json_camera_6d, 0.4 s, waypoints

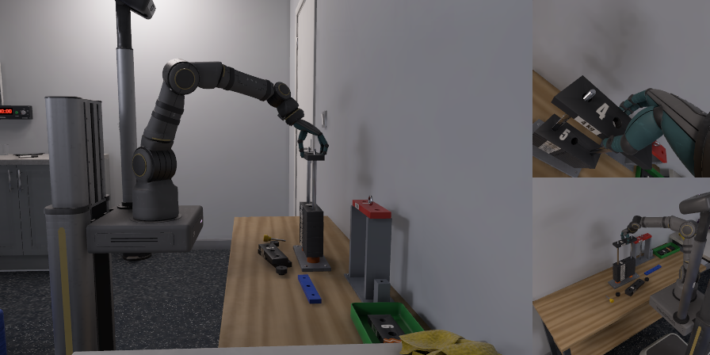R 145 -74 1303, 1 99 12, 100 0 -6, 43, tips 12 13 104, 19 67 105, 5 71 105. Base. Camera 438, 0 -99 -13
{"arm": {"position": [0.145, -0.074, 1.303], "rotation": [0.061, -0.121, 0.991, 0.998, 0.001, -0.061], "gripper": 0.043, "thumb": [0.012, 0.013, 0.104], "index": [0.019, 0.067, 0.105], "middle": [0.005, 0.071, 0.105]}, "base": [0.000, 0.000, 0.000]}

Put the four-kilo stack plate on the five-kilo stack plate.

{"arm": {"position": [0.144, 0.022, 1.315], "rotation": [0.060, -0.122, 0.991, 0.998, 0.000, -0.061], "gripper": 0.029, "thumb": [0.017, 0.056, 0.086], "index": [0.018, 0.043, 0.099], "middle": [0.004, 0.045, 0.097]}, "base": [0.000, 0.000, 0.000]}
